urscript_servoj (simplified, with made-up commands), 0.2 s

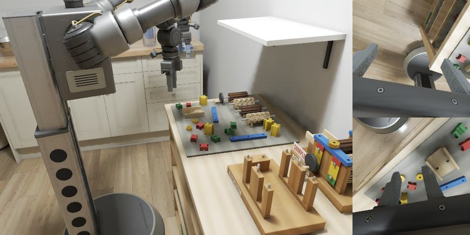R joints 110 2 -106 123 -67 9 -113, 375 -33 175, 0 -1 -100, 61 80 -1, 36. L joints 119 34 -125 97 -70 21 149, 552 311 219, 0 0 -100, 0 -100 0, 110. Torso joints 738. Base. Camera 85 -1048 575, 25 85 -46, 95 -31 -5
right: servoj([1.9244, 0.0387, -1.8497, 2.1400, -1.1678, 0.1656, -1.9786])
right: rq_move(171)
left: servoj([2.0688, 0.5998, -2.1757, 1.6872, -1.2189, 0.3674, 2.5988])
left: rq_move(0)
set_torso([0.738])
set_base([0.000, 0.000, 0.0000])

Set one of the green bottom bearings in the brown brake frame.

right: servoj([1.8274, -0.0839, -1.8849, 1.9493, -1.1665, 0.1132, -1.7405])
right: rq_move(182)
left: servoj([2.0676, 0.5990, -2.1759, 1.6855, -1.2184, 0.3679, 2.5981])
set_base([0.000, 0.000, -0.0006])
